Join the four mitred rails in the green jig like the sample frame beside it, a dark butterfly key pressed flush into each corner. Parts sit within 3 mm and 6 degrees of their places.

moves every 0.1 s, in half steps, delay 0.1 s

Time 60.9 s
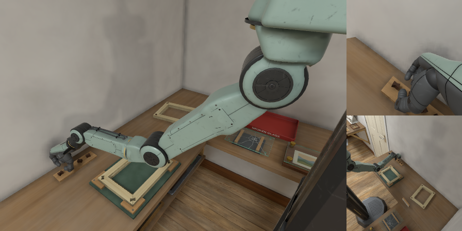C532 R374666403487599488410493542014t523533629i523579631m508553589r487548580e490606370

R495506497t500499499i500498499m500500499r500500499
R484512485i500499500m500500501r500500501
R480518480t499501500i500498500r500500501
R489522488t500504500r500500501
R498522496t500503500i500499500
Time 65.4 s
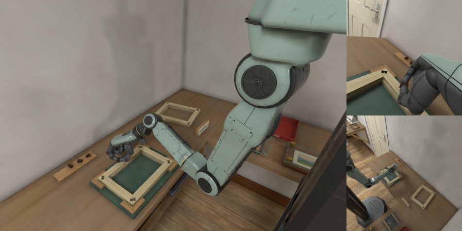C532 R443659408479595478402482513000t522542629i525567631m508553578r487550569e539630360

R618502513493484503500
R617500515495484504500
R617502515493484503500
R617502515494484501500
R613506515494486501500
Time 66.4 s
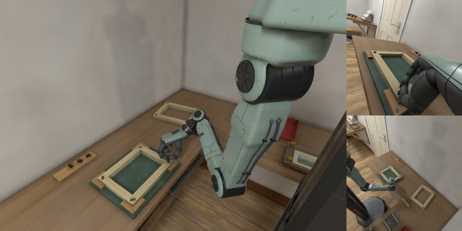C532 R497663414479591465404474491000t522542629i525567631m508553578r487550569e552631357

Rt501504499
Rt501503499i500497498m500500501r500500501
Ri500497499m500500502r500500502
R501508503498500499500m500500503r500499503
R501520503497498498500
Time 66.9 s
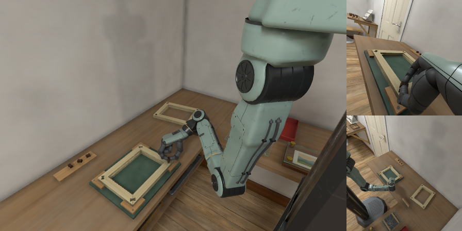C532 R498664414480591465404475491000t522542629i525567631m508553580r487550571e552631357

R499518502
R499510502
R502504501
R503504502
R503504502501500498500
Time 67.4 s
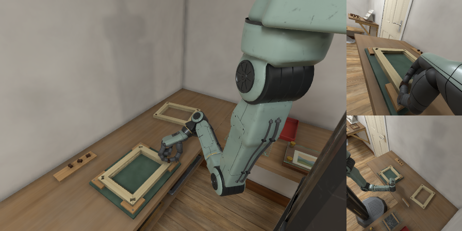C532 R498667414481591464404476490000t523543629i524567631m508553581r487549572e552631359

R505504503503500495500i501496498
R501504503507500493500
R499502502509500489500i501495497m500500499r500501499
R498502499513500487500t499503499m500500498
R498502496514500486500r500501498
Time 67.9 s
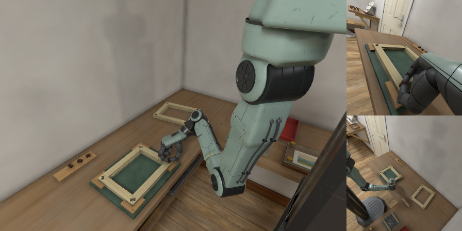C532 R498668415487594469402483489000t523543628i525567631m508553581r487550572e552631358

R498502496513500484500m500500498
R497502498512500486500r500500498
Rt500502500
R498502499502500501500t500501500i501496498m500500501r500500501
R500502500501500503500m500500502
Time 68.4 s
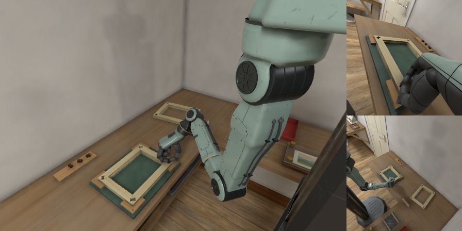C532 R498668415497598479401495488000t523543629i525567631m508553578r487550569e551631355

Rr500499502
Rm500500502r500499502
Rt499502499
hold
Rt500501500i500499499m500500499r500500499
R500500500t500500501i500501500m500500499
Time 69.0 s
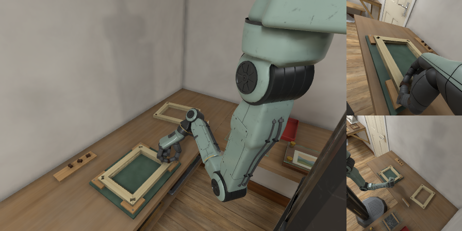C532 R498668415497598479401494488000t523542628i525567631m508553581r487550572e552631354

Rt500499500
R500498500t500498500i500501500
R500494500i500501500
R500488500t500497500i500502500
R510484499508500498500t500494500i499507500m500500502r500500502
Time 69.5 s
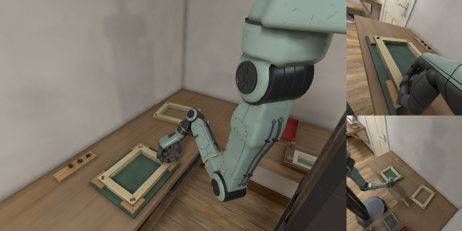C532 R498667415497598479401494488001t523541629i525569631m508553580r487550571e552631354

R520482499518500495500t500491500i499510499m500499505r500499505
R527488499522500493500t500491501i499510499m500500506r500499506
R531496501522500493500t500496500i499506500m500500506r500499505
R522502500516500494500r500500503
Rm500500503r500500502
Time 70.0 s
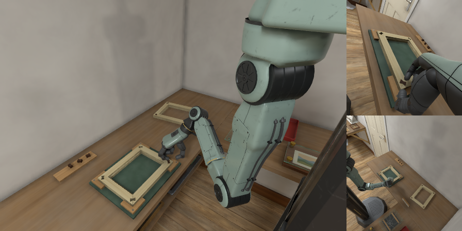C532 R504664415501600494401500487017t523531629i524580630m508553587r487548577e553632348

hold
R499500502r500500501
hold
R499508502
R496518502
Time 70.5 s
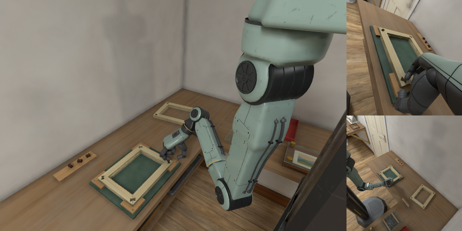C532 R505665416502600497401502487016t523531629i523581631m508553590r487548580e554632347

R496522502
R499520502
R500520500
R503526499
R503534499
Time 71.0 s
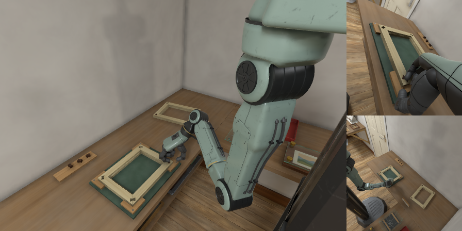C532 R504669416502600497401501487016t523531629i524580628m508553590r487548580e554632346

R503542499i499503504
R506542499i498504506
Ri498504508
R507538500500502493500i498504509
Ri498505510
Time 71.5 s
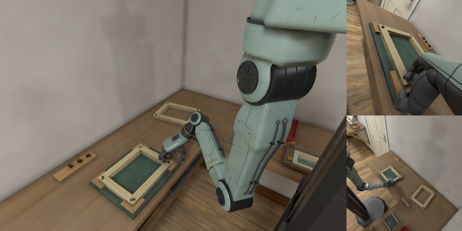C532 R503670416499600497401498487015t523531629i524578624m508553590r487548580e554632346

R507534500t500499500i497508512
R507512500
R504486501i497509512
R470464506500508493500i497509509
R428446510498520496500i498508505
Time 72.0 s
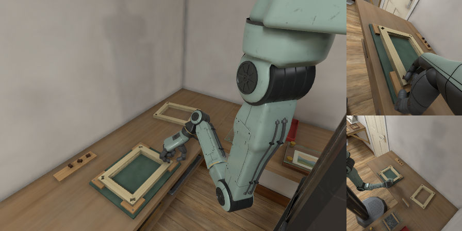C532 R504668416500600496401499488017t523531629i523581632m508553590r487548580e554632346

R400454513497526501500i500500499
R386478516498530503500i501497496
R379494516498534503500
R378498518497534505500i501497496
R378500518497534505500i501497497
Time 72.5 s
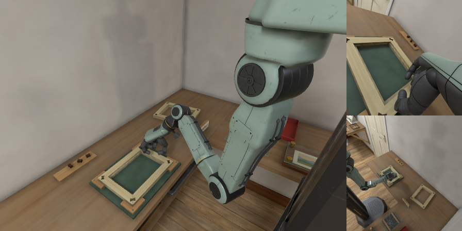C532 R478659420499600493401500513020t523530629i522585633m508553590r487548580e549631354

R376500517498534506500
R377498515500534507500
R379498516500534507500
R378500518498534506500
R378500518500534507500
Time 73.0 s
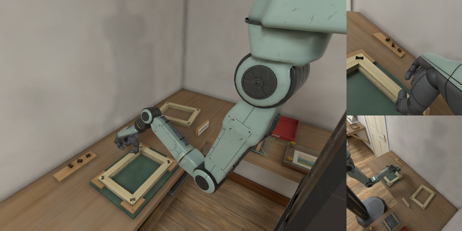C532 R443659424494599492410498543018t523530629i523582630m508553590r487548580e535628363

R378500518500536507500
R379500516500536507500
R385508515500532507500
R392518515502530508500
R420530512501524506500
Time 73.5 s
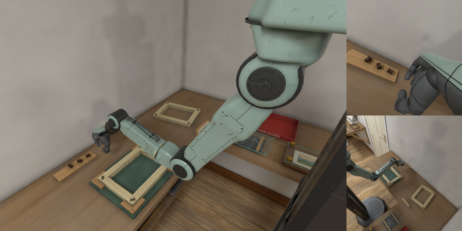C532 R410660429487599493428496570018t523530629i523582630m508553590r487548580e514620370

R452536507502514504500
R478526505
R494510501502502501500
hold
hold
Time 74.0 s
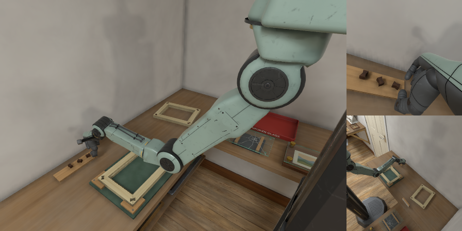C532 R397666430484599495437493578018t523530629i523582630m508553590r487548580e504615372

hold
hold
R501500503
R502502504
hold
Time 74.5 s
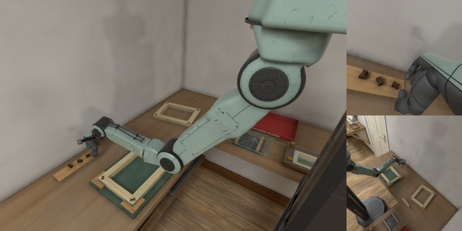C532 R397666431484599495437493578018t523530629i523582630m508553590r487548580e505615372

R500500500
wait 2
R484508492500502500500t500501500i500497500
R470518487t500504500i501495500
R478522490
R492522494t500504500i501496500
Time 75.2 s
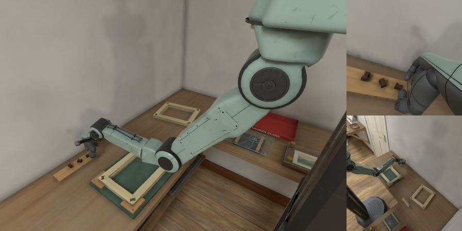C532 R394668430484599495438493578015t523532629i523579631m508553590r487548580e502613372

R500516500i500497500
R502510501
Rt500502500
Rt500500499i500498499m500500499r500500499
Rt500499500i499500500m499500500r500500501
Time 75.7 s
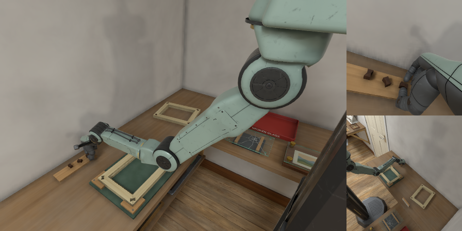C532 R393672429484599495438493578009t523536629i524575630m508553590r487548580e501613372

Ri500499500r500500501
Rt500502499i500498499m500500499r500500499
Rt500501500i500501500m500500501r500500499
Rt500502500m500500501
R501500498m500500501r500500501
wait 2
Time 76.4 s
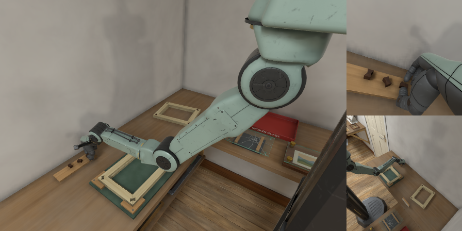C532 R393672429484599495438493578007t523537628i524575630m508553590r487548579e501613372

hold
Rt499503500i500497500
R499500502t499504500i500495500
hold
Rt500503500i500495500
Ri500495500
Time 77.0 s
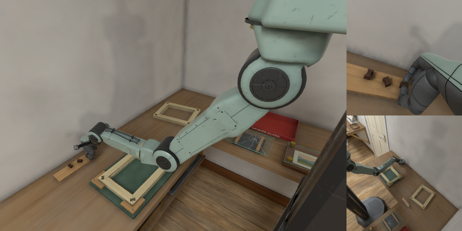C532 R393672429484599495438493578002t522541628i524571630m508553590r487548580e501613372

Rt500502500i500495500
Rt500499500i500499500
Rt500501499i500498499m500500498r500500499
Rt501502498i501498498m500499496r500500496
hold
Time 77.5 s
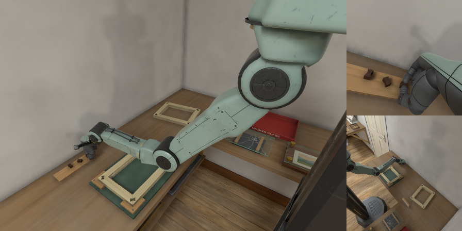C532 R393672429484599495438493578000t522542628i524568631m508553589r487548580e501613372

R500496500t501504499i501497499m500500496r500500496
R500488500m500500496r500500497
R500478500m500500496r500500497
R500468500i500496498m500500496r500500497
R500458500m500500496r500501497
